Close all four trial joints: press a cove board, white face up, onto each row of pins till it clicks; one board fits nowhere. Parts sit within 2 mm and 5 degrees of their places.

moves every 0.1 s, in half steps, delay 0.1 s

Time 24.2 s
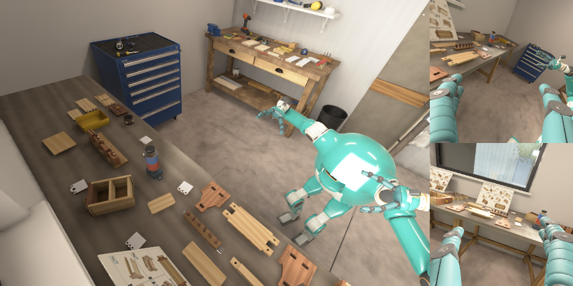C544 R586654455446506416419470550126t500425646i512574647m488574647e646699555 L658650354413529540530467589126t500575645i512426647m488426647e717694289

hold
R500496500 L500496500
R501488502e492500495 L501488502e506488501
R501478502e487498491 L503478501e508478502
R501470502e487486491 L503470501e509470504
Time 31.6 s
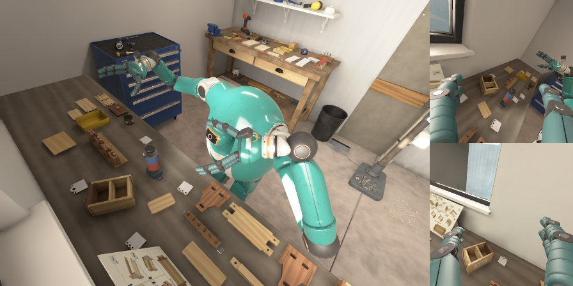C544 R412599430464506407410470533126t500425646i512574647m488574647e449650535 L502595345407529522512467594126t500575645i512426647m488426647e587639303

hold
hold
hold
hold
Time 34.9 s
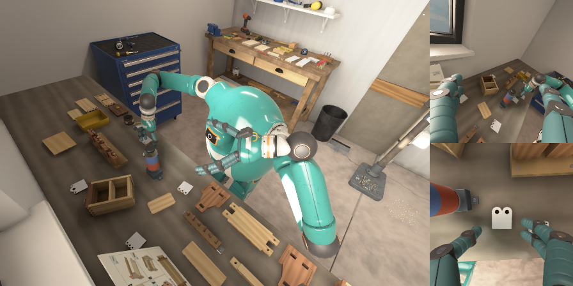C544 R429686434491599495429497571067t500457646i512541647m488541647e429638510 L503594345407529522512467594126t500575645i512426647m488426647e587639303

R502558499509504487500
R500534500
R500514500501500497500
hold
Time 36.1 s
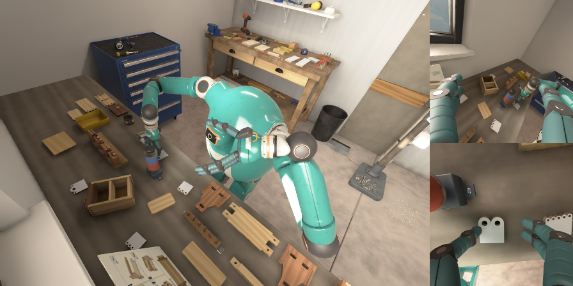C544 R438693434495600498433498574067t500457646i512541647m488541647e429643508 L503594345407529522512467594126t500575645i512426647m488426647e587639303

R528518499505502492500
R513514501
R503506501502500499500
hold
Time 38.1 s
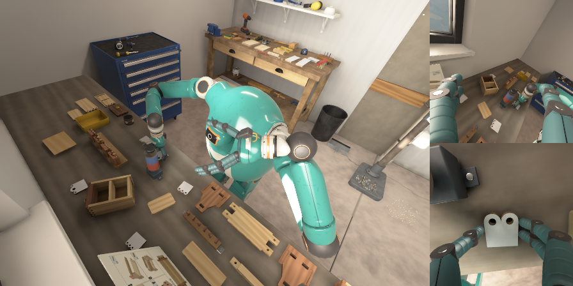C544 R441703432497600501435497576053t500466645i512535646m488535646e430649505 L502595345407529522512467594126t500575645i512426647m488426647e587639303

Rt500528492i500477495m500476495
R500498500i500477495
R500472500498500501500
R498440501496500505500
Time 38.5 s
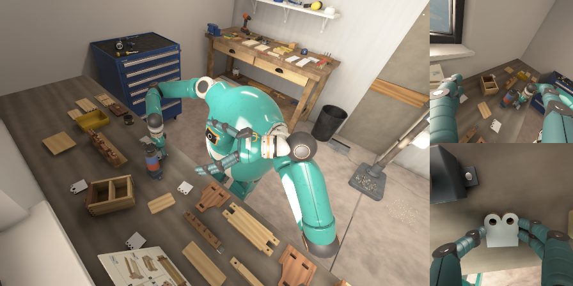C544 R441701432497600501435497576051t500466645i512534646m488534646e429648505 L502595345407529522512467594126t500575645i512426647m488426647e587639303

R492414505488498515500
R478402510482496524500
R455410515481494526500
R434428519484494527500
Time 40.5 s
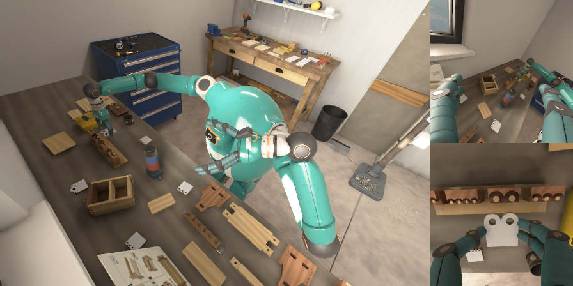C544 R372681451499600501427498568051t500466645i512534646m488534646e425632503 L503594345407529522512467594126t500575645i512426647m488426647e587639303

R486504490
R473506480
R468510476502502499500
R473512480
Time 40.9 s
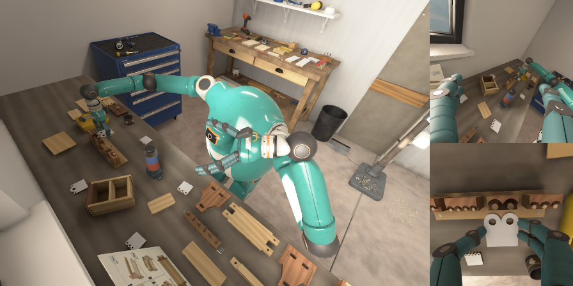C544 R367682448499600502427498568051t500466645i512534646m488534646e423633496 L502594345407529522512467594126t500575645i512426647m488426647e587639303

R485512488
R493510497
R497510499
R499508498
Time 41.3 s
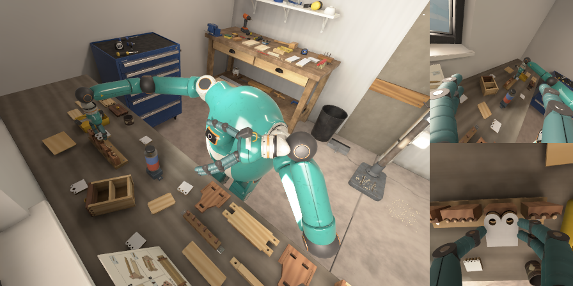C544 R365684446499600502427498569051t500466645i512534646m488534646e423634493 L503594345407529522512467594126t500575645i512426647m488426647e587639303

R498506497
hold
hold
R501500502
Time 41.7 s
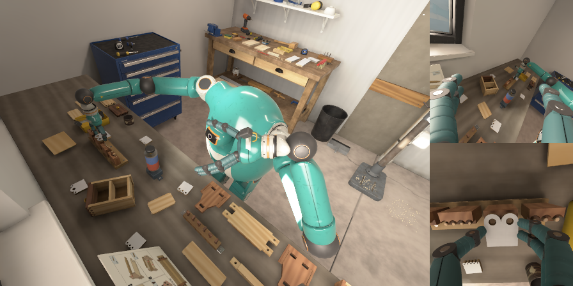C544 R365685446499600502427498569051t500466645i512534646m488534646e423634492 L502594345407529522512467594126t500575645i512426647m488426647e587639303

hold
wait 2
R500504500t500515497i500489498m500489498
R500506500t500501500i500499500m500499500
R498506501t500499500i500501500m500501500
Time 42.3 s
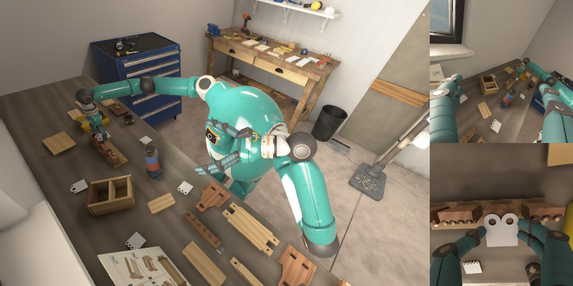C544 R365685446499600502427498569051t500466645i512534646m488534646e423635493 L502594345407529522512467594126t500575645i512426647m488426647e587639303

Rt500498500i500503500m500503500
Rt500498500i500503500m500503500
hold
R500500500t500499500
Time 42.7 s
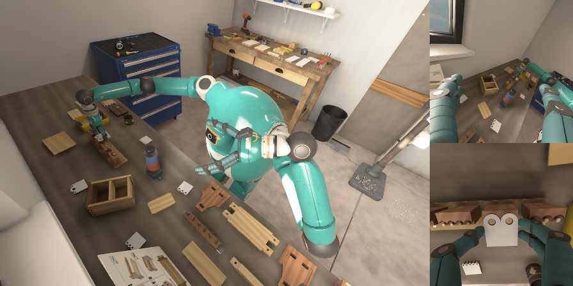C544 R365686446499600502427498569057t500463645i512537646m488537646e423635493 L502594345407529522512467594126t500575645i512426647m488426647e587639303

hold
hold
hold
R500490500
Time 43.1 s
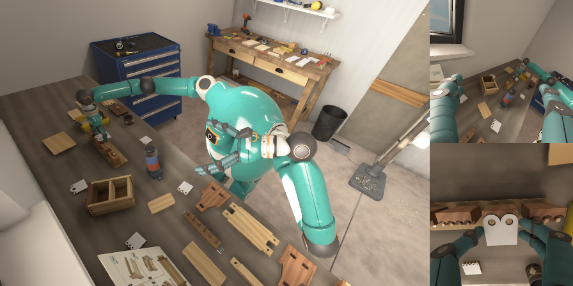C544 R365686446499600502427498569059t500462645i512538646m488538646e423635493 L502594345407529522512467594126t500575645i512426647m488426647e587639303

R500480500497500499500
R502472499489502505500t500499500
R503474493479502511500m500501500
R507480481474502514500
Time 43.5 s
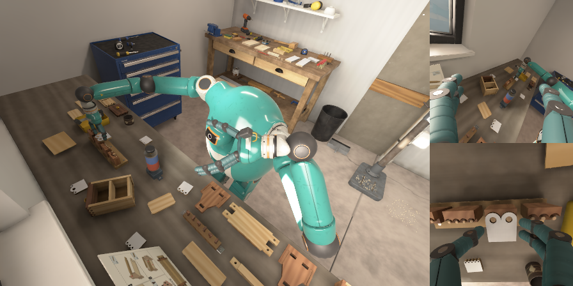C544 R365682446496600497428500569059t500462645i512538646m488538646e424633498 L502594345407529522512467594126t500575645i512426647m488426647e587639303

R511488465469502515500t500499500
R514498458469504515500
R511504462471504514500
R508512476482502509500
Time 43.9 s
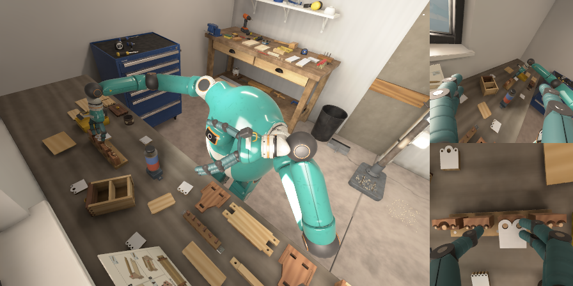C544 R367680438485596475428506570060t500461645i512538646m488538646e427636507 L502595345407529522512467594126t500575645i512426647m488426647e587639303

R502518492492500503500
R500522500
R500526500i500501501
R502532499
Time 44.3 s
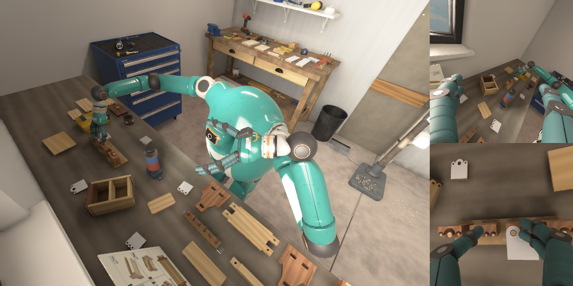C544 R367682436481593470428508569060t500461645i512538646m488537645e428637508 L503594345407529522512467594126t500575645i512426647m488426647e587639303

R502536499501500497500m500502502
R502534499m500503503
hold
Rm500505505
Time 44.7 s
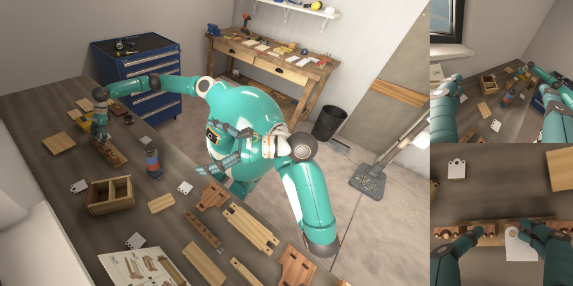C544 R367683436479593471428506570060t500461645i512539647m488536644e428637508 L503595345407529522512467594126t500575645i512426647m488426647e587639304

hold
R503526498t500497500i500503500m500509505
R505504497497498495500m500511505
R511478491496498498500m500512504
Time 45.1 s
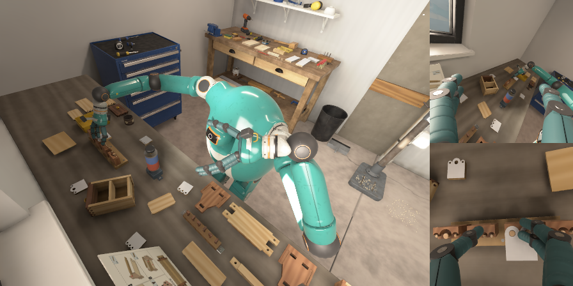C544 R367682436479594471428506570062t500460645i512540647m488537646e428637508 L503595345407529522512467594126t500575645i512426647m488426647e587639303

R532468465498500504500m500511503
R557466437501498509500m500503500
R573482425504496510500m500496498
R574494419506496506500e486518456
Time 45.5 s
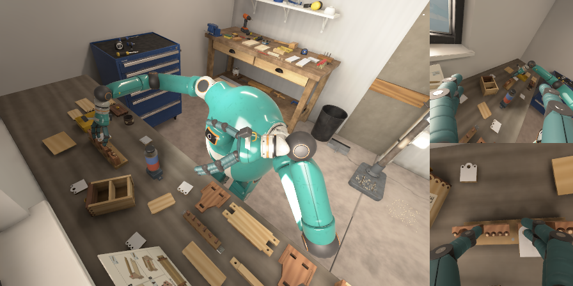C544 R376676426476593471427502569069t500458645i512541647m488547649e427635506 L503594345407529522512467594126t500575645i512426647m488426647e587639303

R574500419508496505500m500496498
R574502419506496506500
R574498419506496506500
R575502421507496503500
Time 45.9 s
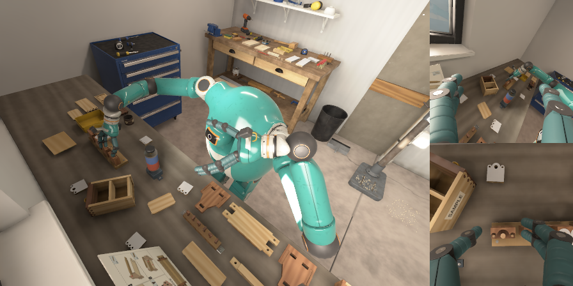C544 R392676408472593475426496567067t500458645i512541647m488542647e423639493 L502594345407529522512467594126t500575645i512426647m488426647e587638303

R572502420503496501500
R572502420499494498500
R572500420497494495500
R574500422495494496500e506520425
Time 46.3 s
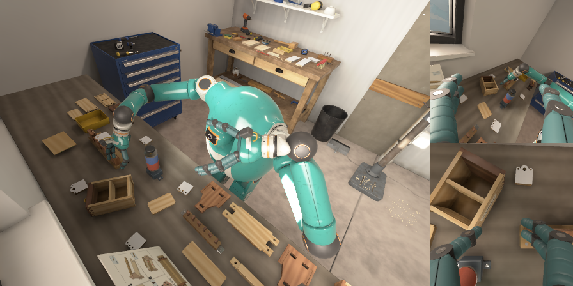C544 R408676391472593475423494564067t500458645i512541647m488542647e422642476 L502594345407529522512467594126t500575645i512426647m488426647e587639303

R572500423495492496500
R575502424496492493500
R579500430496494493500
R588502444496494493500
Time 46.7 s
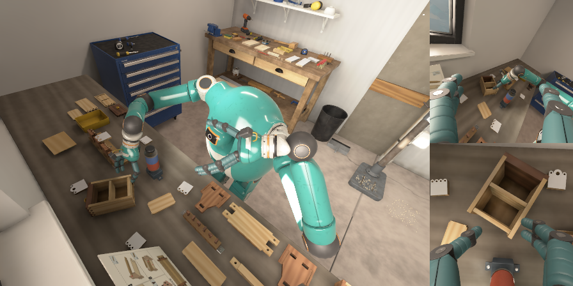C544 R424676374477593470420500560067t500458645i512541647m488542647e425645460 L502594345407529522512467594126t500575645i512426647m488426647e587639303

R597500466496494493500
R604500488498494494500
R603500512501494494500e516522473
R602498530503494493500e507508486
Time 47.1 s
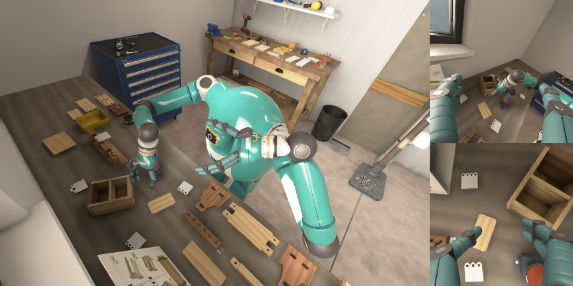C544 R445676368482593468418504556067t500458645i512541647m488542647e428648451 L502594345407529522512467594126t500575645i512426647m488426647e587639303

R598500542508492490500e495472489
R594504547517492489500e491444482
R591520549526494488500e499456469
R586534545532496487500e510472460
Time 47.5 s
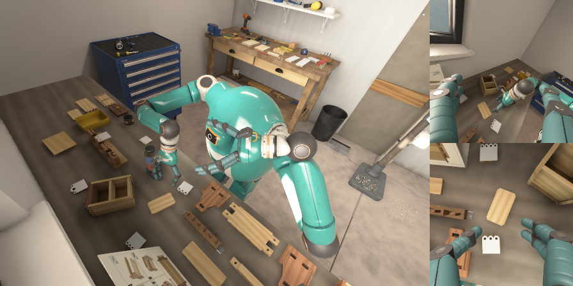C544 R467677376490596474415505553067t500458645i512541647m488542647e428640447 L502594345407529522512467594126t500575645i512426647m488426647e587639303

R569558534533496488500e516494461
R546570520530498491500e520516468
R523566509522500493500
R507548503514500496500
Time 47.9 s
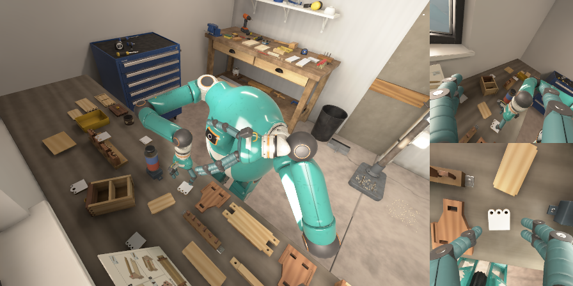C544 R480690383498600496415500552067t500458645i512541647m488542647e432642440 L503594345407529522512467594126t500575645i512426647m488426647e587639303

R500526500
R500510500502500499500
hold
hold
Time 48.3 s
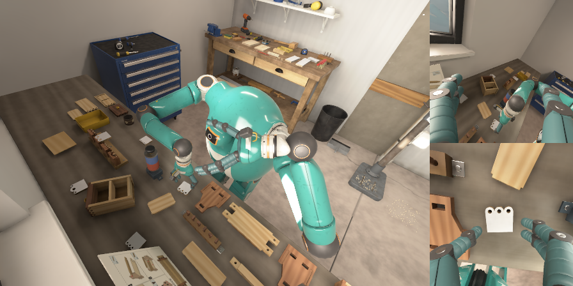C544 R480695383499600501415499552067t500458645i512541647m488542647e432644439 L502594345407529522512467594126t500575645i512426647m488426647e587639303

R500506496499502503500
R499514491
R500520488499502503500
R499524491499502503500
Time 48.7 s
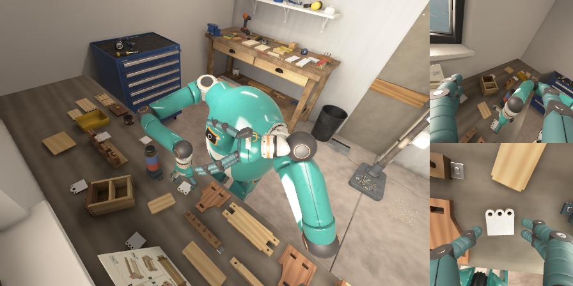C544 R480697382497600500415497553067t500458645i512541647m488542647e433645438 L502594345407529522512467594126t500575645i512426647m488426647e587639303

R500526496499502503500
R501526497
R500520500
R501512502
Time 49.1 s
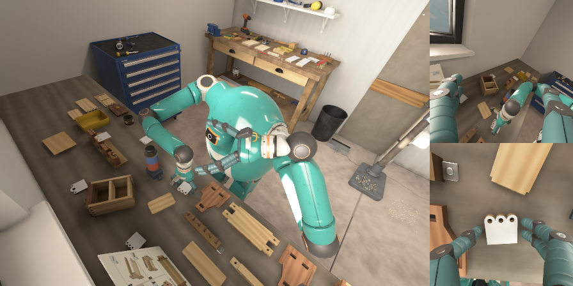C544 R480703381496600500416496554067t500458645i512541647m488542647e434647438 L502594345407529522512467594126t500575645i512426647m488426647e587639303

R500504500
hold
Rt500499501
hold
Rt500504501i500496500m500496500
R500504500t500511500i500488500m500488500
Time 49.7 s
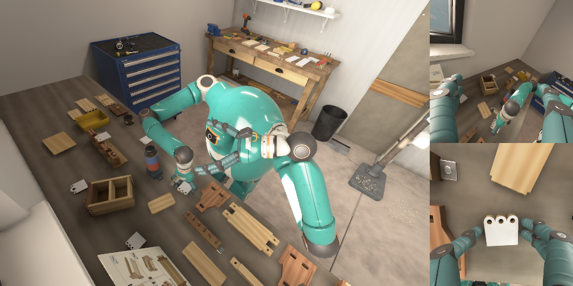C544 R480703381496600500416497554066t500459646i512541647m488542647e434647438 L502595345407529522512467594126t500575645i512426647m488426647e587639303

R500506500
Rt500511498i500493499m500493499
Rt500522495i500485497m500486497
Rt500530490i500479494m500479494
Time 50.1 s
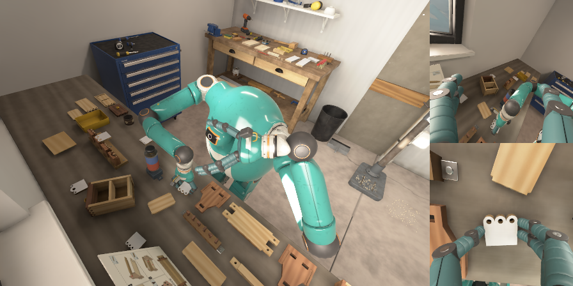C544 R480703381496600500416497554052t500465645i512534646m488534646e434647438 L502595345407529522512467594126t500575645i512426647m488426647e587639303

Rt500529491
R498502501t500529490i500477494m500477494
R499480503497500502500t500529491
R498454504489500502500
R499426506481500503500
R500414512473500503500
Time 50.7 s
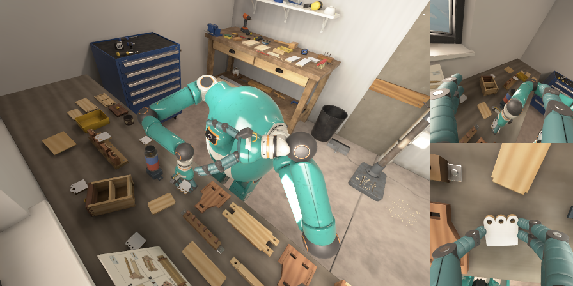C544 R480696381495600494416499554051t500466645i512534646m488534646e432643440 L502594345407529522512467594126t500575645i512426647m488426647e587639303

R503410524469500503500
R505418537469500503500
R508432550481500503500
R511450557493500500500
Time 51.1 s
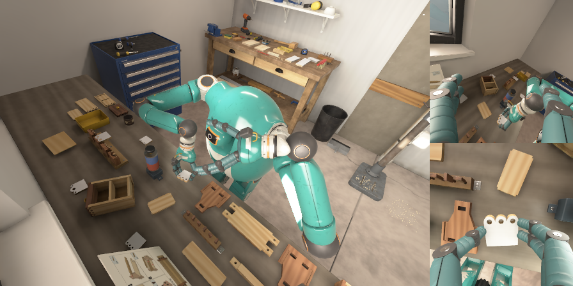C544 R481678387493596472415509553051t500466645i512534646m488534646e426636448 L502594345407529522512467594126t500575645i512426647m488426647e587639303

R511470550
R508486538503500501500
R506494520
hold
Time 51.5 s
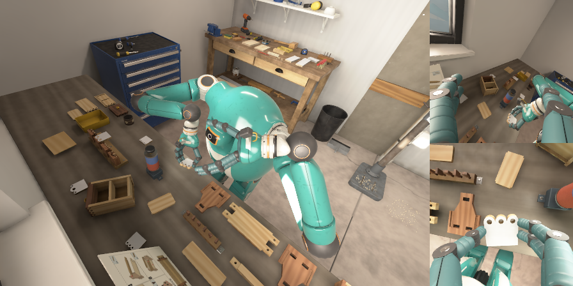C544 R483672397493595471416510553051t500466645i512534646m488534646e425633451 L502594345407529522512467594126t500575645i512426647m488426647e587639303

hold
hold
B504499505
B515496519
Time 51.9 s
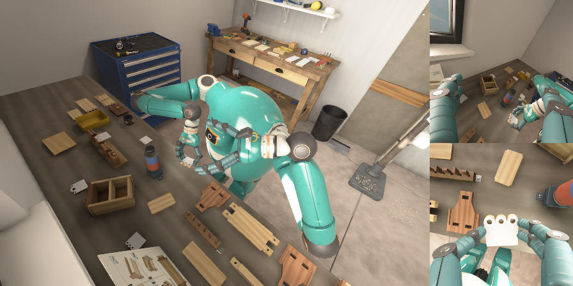C544 R484671396493596472415509552051t500466645i512534646m488534646e425633450 L503594345407529522512467594126t500575645i512426647m488426647e587639303

B529492537
B539490549
B541489552
B534491544
